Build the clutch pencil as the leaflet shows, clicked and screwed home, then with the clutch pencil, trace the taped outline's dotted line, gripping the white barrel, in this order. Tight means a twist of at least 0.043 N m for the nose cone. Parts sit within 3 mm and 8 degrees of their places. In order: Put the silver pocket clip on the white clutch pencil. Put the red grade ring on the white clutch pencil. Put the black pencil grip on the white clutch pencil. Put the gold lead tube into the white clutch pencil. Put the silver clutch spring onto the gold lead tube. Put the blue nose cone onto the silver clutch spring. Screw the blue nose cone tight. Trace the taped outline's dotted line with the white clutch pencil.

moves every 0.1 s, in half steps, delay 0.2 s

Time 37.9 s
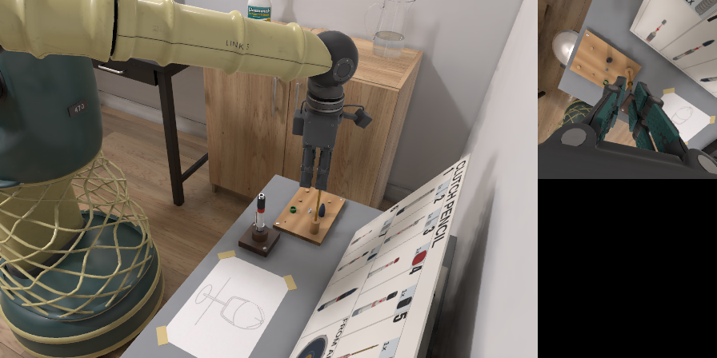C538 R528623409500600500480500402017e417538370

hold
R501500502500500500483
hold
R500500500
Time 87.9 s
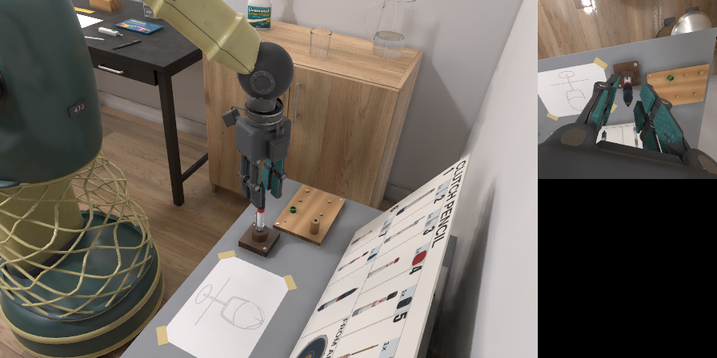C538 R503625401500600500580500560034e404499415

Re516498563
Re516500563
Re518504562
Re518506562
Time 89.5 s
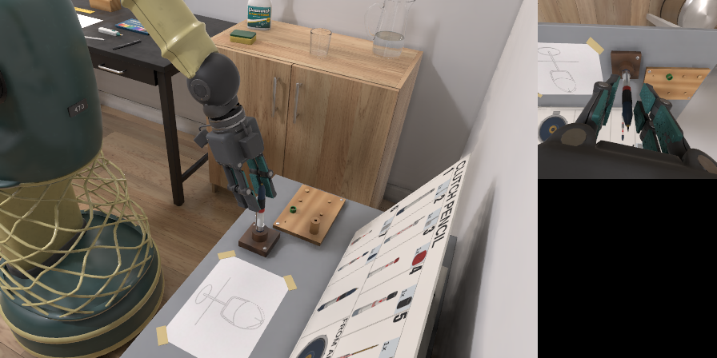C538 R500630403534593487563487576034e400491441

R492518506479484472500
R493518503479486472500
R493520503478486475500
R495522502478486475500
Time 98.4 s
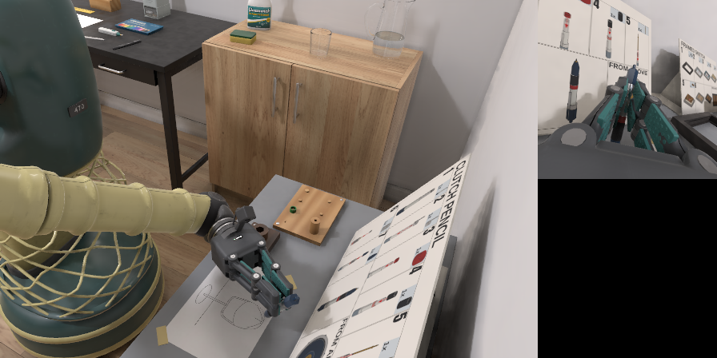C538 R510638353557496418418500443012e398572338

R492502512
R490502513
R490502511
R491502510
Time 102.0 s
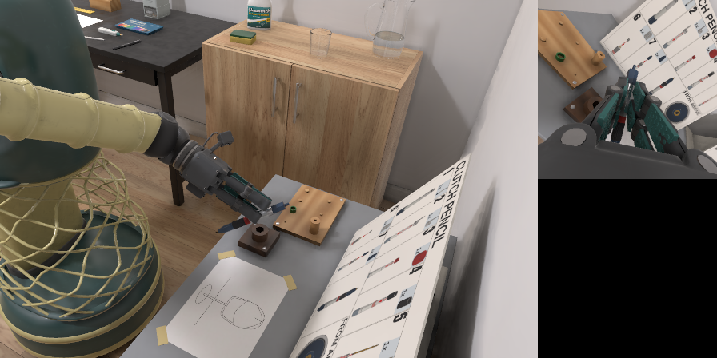C538 R500635401583547470498449414012e383542344

R497500508462472517500
R500498504428454525500
R501498502413448530500
R500498500409448531500e532388619
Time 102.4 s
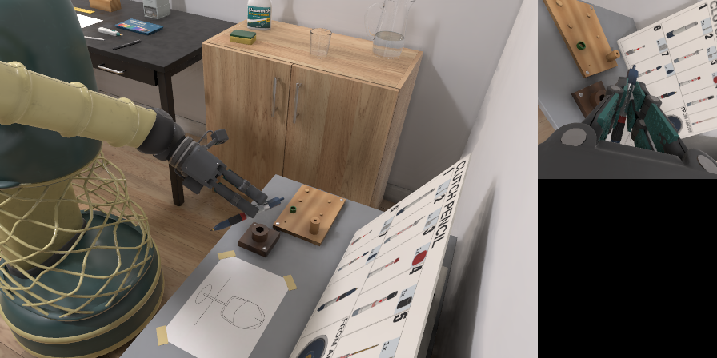C538 R499635403583550475518433428012e383536347

R500498500409446531500
R501498502409446531500
R499498503408446529500e543414654
R501498502410448529500
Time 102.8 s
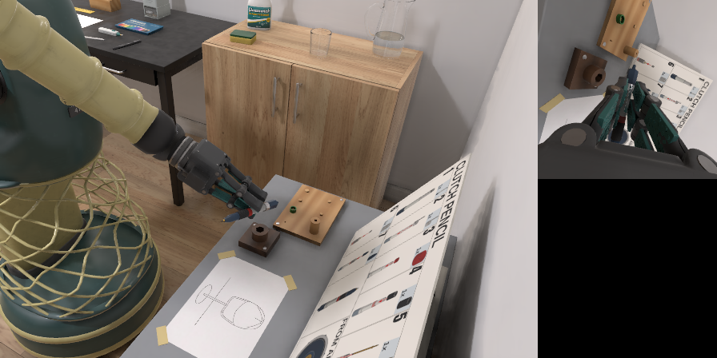C538 R499635403583550475552414499012e388514370

R500498500410448529500
R500498500416452528500
R498498501447470519500
R501498502481490506500
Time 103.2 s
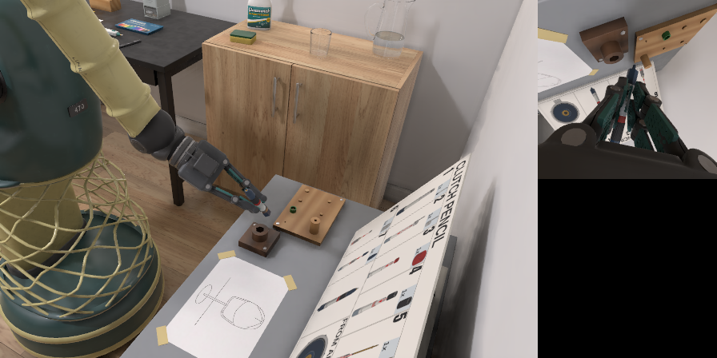C538 R499635403583550475551451570012e397499403

hold
hold
hold
hold
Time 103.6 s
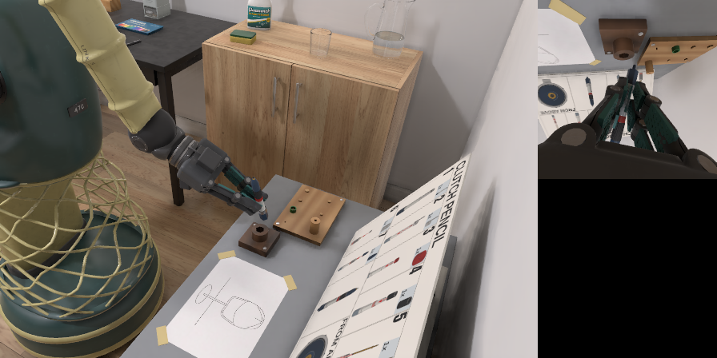C538 R499634403583550474547465581012e400496415

hold
R499500503
hold
hold
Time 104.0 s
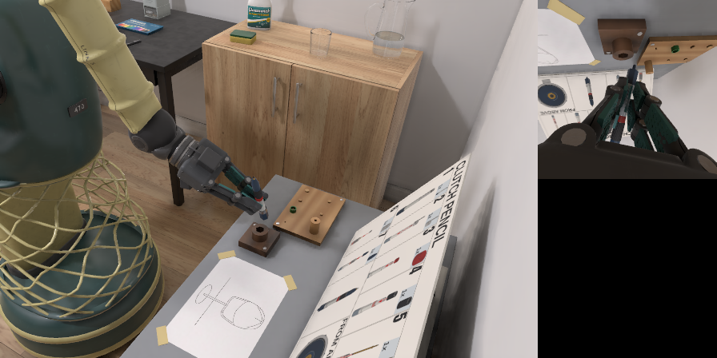C538 R499634403583550474547465581012e400496415

R500500500
hold
R500500500479488507500
R500500500443466519500
R501498502436462519500
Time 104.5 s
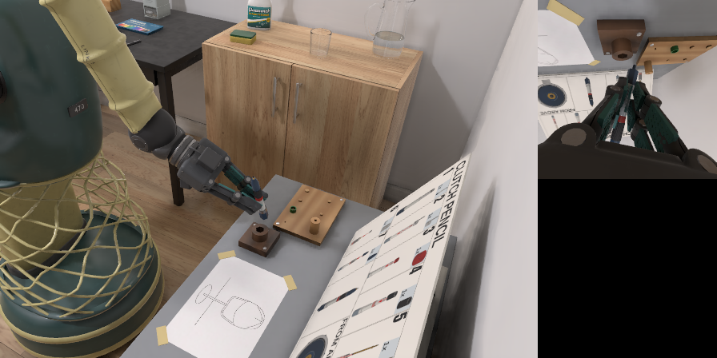C538 R499635403583550474546467582012e400496416

R501496502465480511500
hold
hold
hold
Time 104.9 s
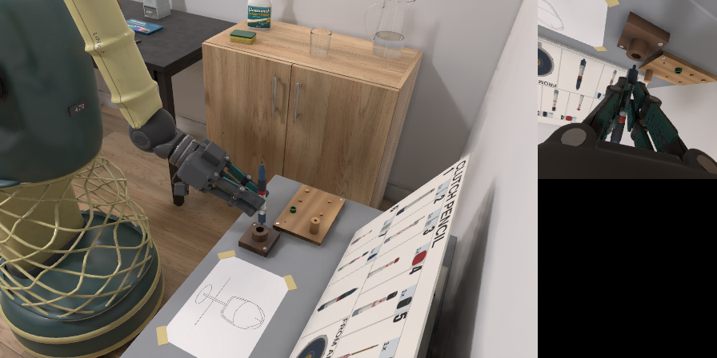C538 R499634403583550474529500596012e404495432

R501504502502500504500
R500506500503500507500
R502510499503500512500
R502510499505500515500
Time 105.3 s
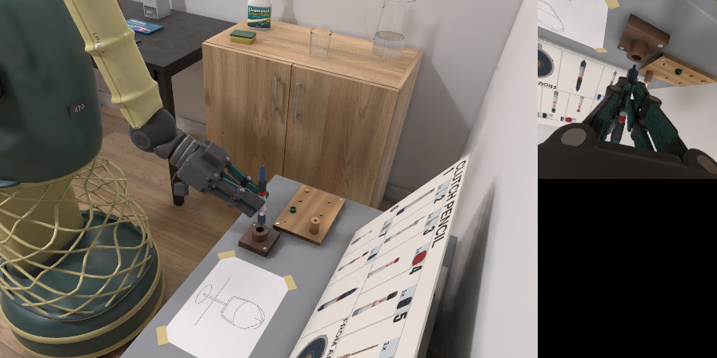C538 R499635403582552475530500596012e404495433

R502512499505500515500
R502510499505500515500
R502508499504500514500
R502506499505500511500
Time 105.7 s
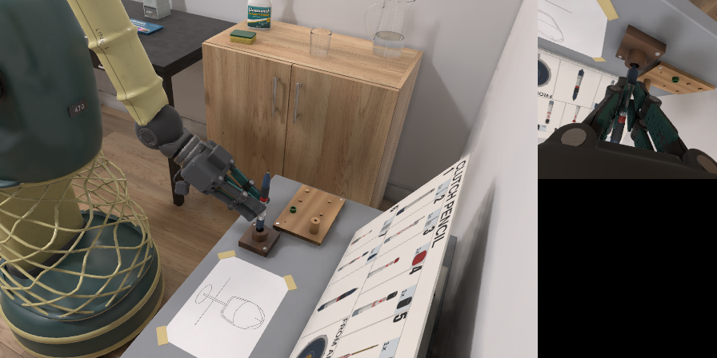C538 R499638403576561476529500596012e404494432

R502506499
R502506499
R503504501
R504502500
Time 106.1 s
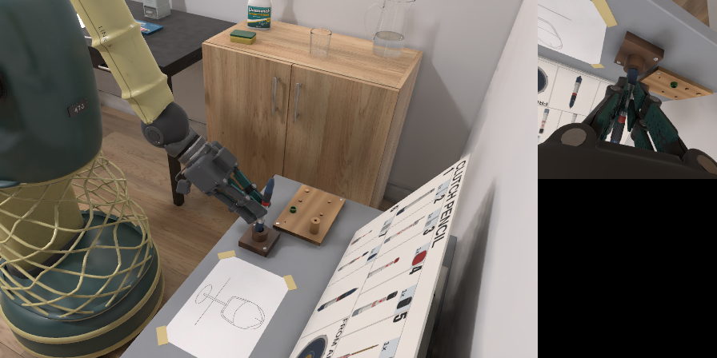C538 R500639403572566478529500596012e403494432

hold
R504502498
R498502501496500491500
R493504503494500481500
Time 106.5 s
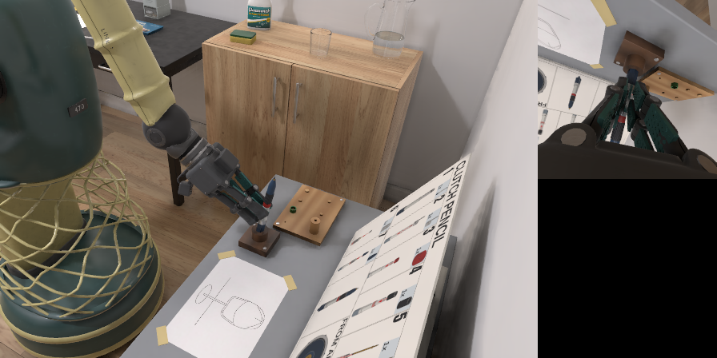C538 R501640402572566478529500596012e404495431

R489508505492500477500
R488508503493500479500
R493506503
R496502502498500496500
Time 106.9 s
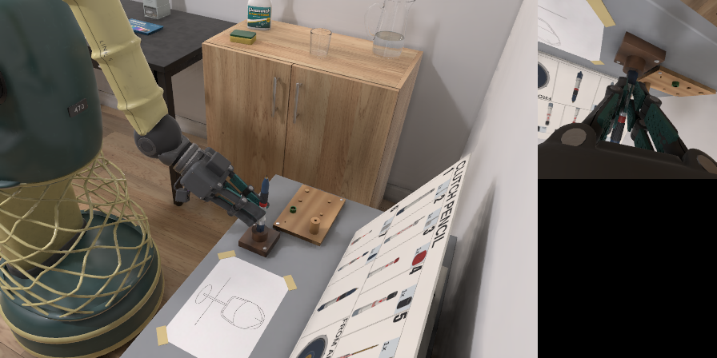C538 R499641403580555475529500596012e407497431

hold
hold
R498508501
R498514501
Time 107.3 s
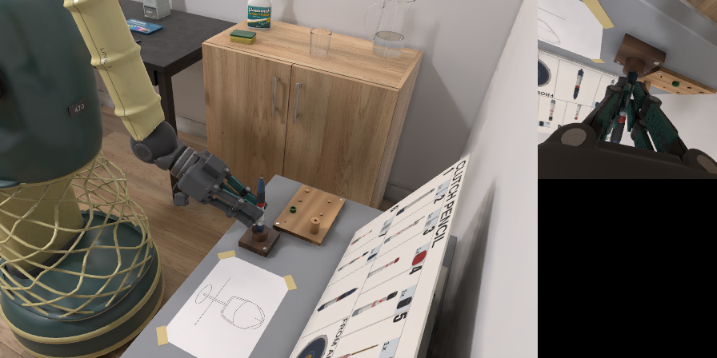C538 R499641403582552475529500596012e410499431

R498518501
R498516501
hold
R500508500501500502532
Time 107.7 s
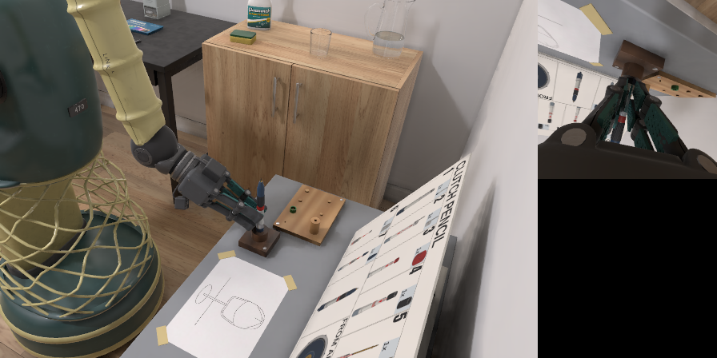C538 R498644403582552475529500596012e411500430

hold
hold
hold
hold
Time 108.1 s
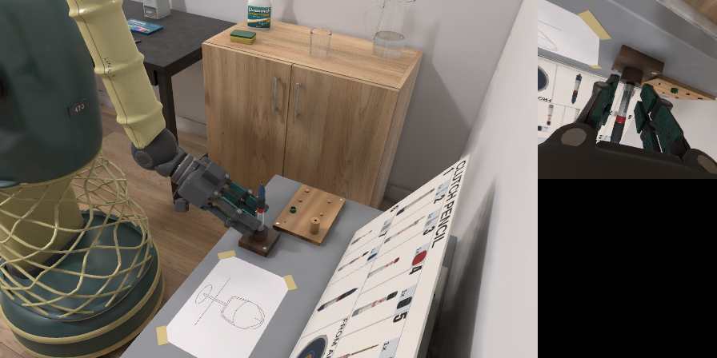C538 R498645403582552475529500596044e413501429

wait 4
R499500498
hold
hold
hold
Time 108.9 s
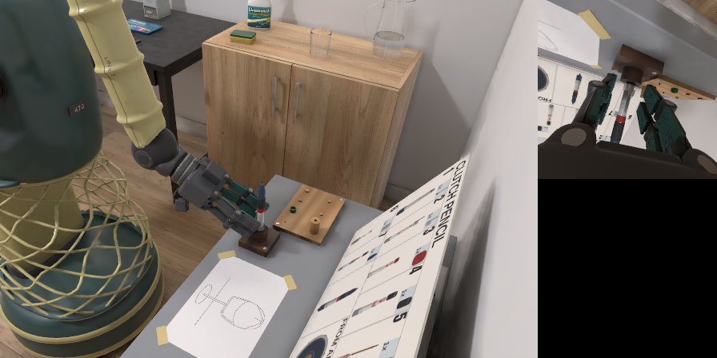C538 R498645403582552475529500596044e413501429

R487488506
R474474509
R453450516
R439434520502500504500
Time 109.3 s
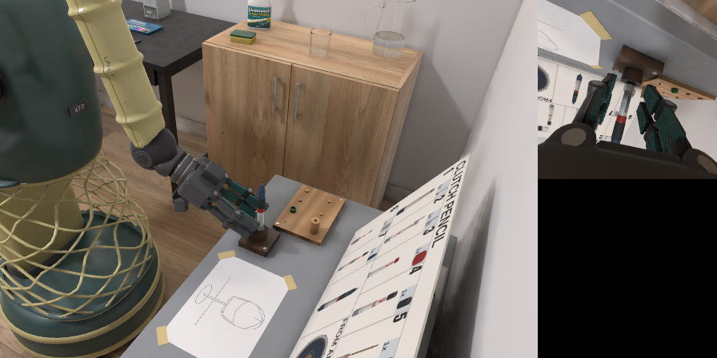C538 R498645403582552475529500596044e411500429

R441418519501500508500
R451408517503500512500
R456404515505500515500
R462408512506500515500
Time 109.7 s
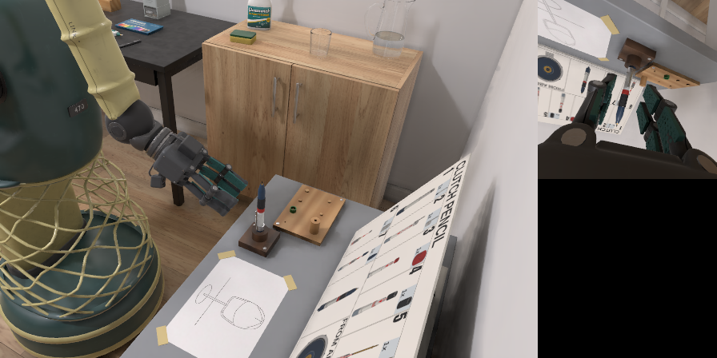C538 R486631407580554475529500596044e394489435

R473436508505500511500e402470499
R488466503e438486464
R498482501502500504500e453496422
R495484502502500504500e451502397
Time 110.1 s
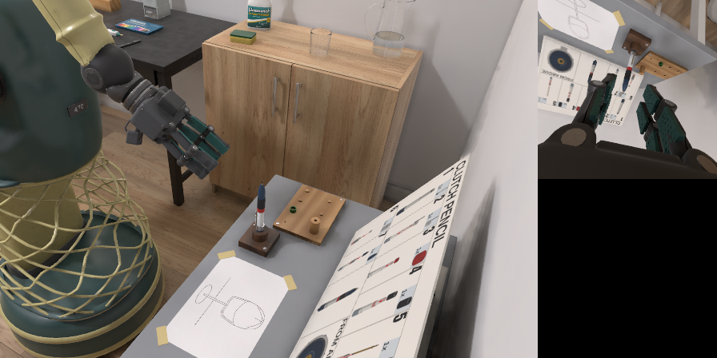C538 R478613409575562477529500596044e368478440

R492488501e464504424
Re486504469
hold
hold
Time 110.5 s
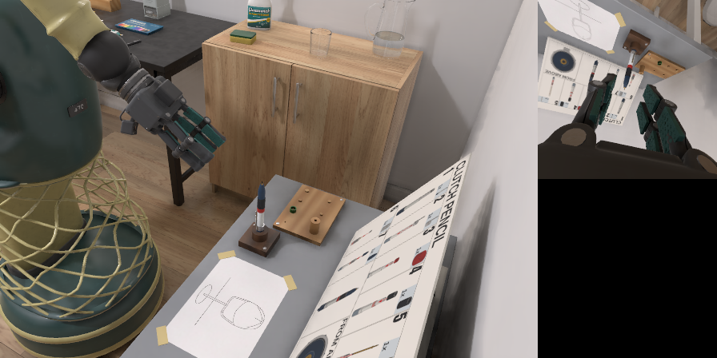C538 R476609409573564478530500596044e359478424

hold
hold
hold
hold
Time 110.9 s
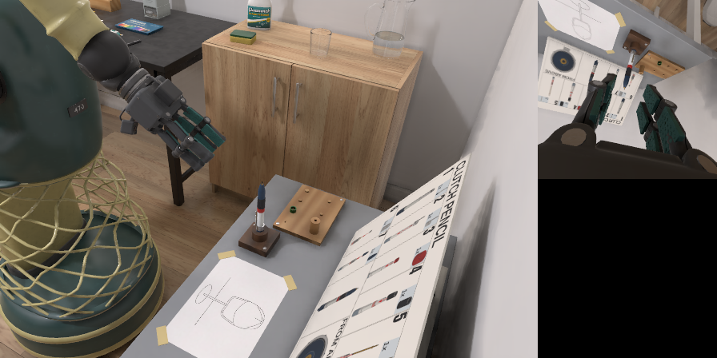C538 R477609410573564478529500596044e358478423

hold
hold
hold
hold
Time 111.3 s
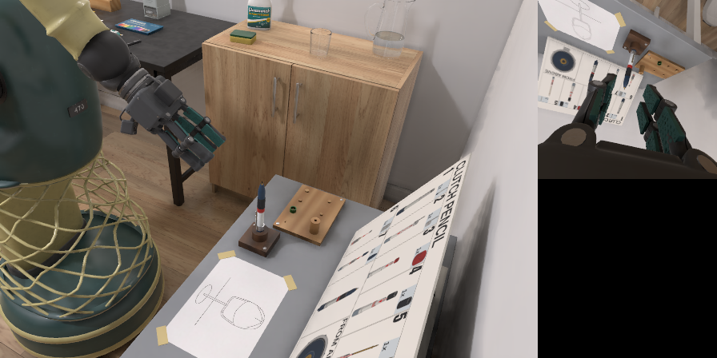C538 R477609410573564478529500596044e358478423

hold
hold
hold
hold
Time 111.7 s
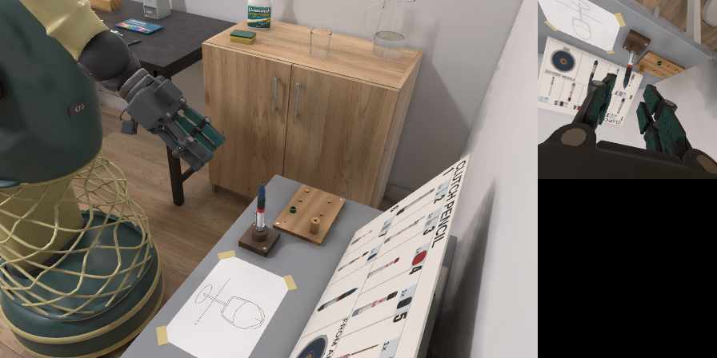C538 R477609410573564478529500596044e358478423

done
